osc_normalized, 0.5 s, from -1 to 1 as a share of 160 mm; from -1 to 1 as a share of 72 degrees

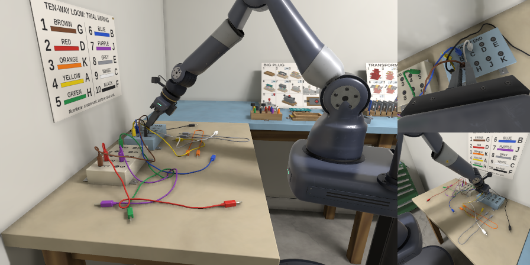R 678 -7 88, 61 7 -79, 11 -99 -1, 11. Base. Camera 193 771 349, 33 -89 -32, -94 -35 -1

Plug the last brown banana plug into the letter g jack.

[0.001, -0.004, -0.014, 0.000, 0.000, 0.000, 1.00, 0.000, 0.000, 0.000]
